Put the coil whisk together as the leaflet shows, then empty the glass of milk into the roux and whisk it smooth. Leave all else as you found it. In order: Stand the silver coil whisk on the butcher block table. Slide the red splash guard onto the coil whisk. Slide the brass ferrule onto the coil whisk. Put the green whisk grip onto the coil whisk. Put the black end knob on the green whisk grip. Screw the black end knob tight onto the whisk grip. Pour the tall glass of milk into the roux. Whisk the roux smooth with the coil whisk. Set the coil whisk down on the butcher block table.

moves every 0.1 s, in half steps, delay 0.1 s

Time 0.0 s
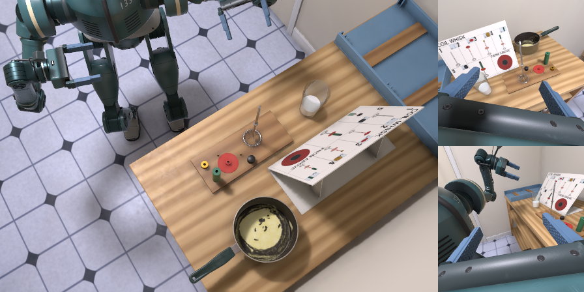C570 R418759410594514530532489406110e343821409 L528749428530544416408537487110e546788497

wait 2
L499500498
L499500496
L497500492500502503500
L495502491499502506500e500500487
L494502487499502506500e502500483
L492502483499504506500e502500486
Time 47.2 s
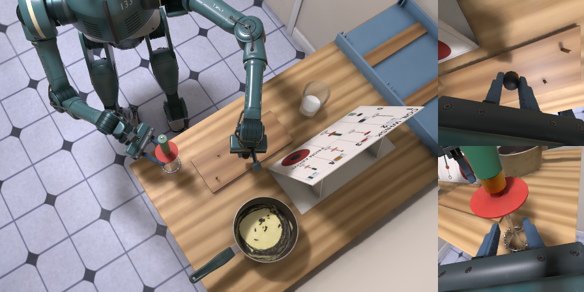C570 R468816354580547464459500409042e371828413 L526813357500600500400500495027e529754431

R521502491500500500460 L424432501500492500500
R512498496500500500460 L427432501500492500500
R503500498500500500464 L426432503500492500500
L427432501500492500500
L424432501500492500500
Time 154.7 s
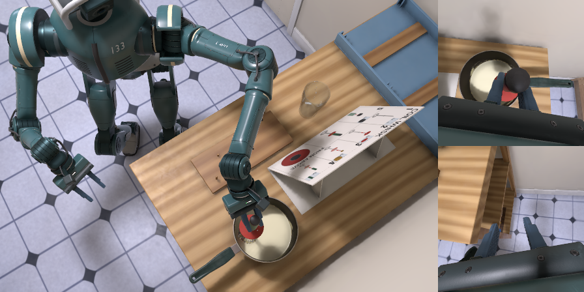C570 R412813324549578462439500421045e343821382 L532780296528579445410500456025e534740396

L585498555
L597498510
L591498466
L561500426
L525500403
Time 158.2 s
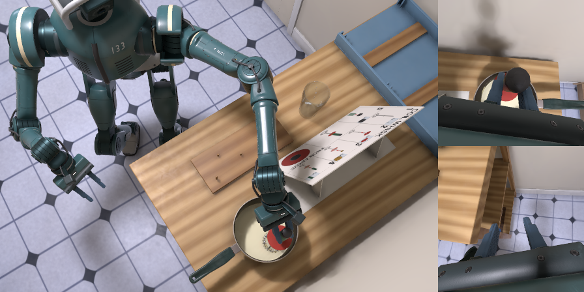C570 R412813324549578462439500421045e343821382 L551780284528579445411500455025e531744390

L403498523
L423498564
L465498591
L505498600e563518580
L550498583e558534577
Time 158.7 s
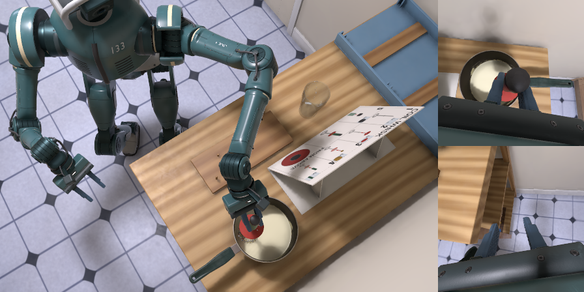C570 R412813324549578462439500421045e343821382 L532780296528579445410500456025e534740396

L583498554
L599498509
L594498467
L561500426500500500500
L529500411
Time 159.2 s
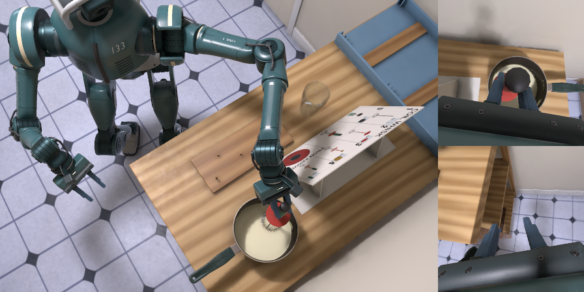C570 R412813324549578462439500421045e343821382 L554780300527579446410500455025e542746406

L509498437
L501498476
hold
L498498501
hold
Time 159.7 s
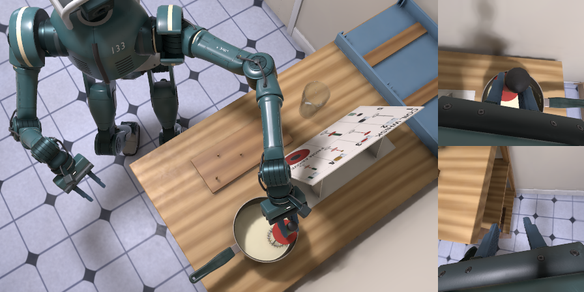C570 R412813324549578462439500421045e343821382 L556780290527579445410500456025e534745394

hold
hold
hold
hold
L467498468
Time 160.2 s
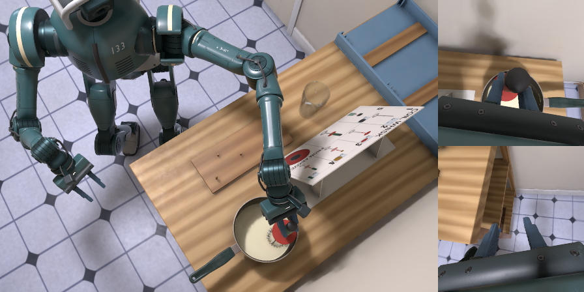C570 R412813324549578462439500421045e343821382 L556780290527579445410500455025e534745394

L431500442
L404500459e461482464
L401498504e492474503
L420498553
L449498584
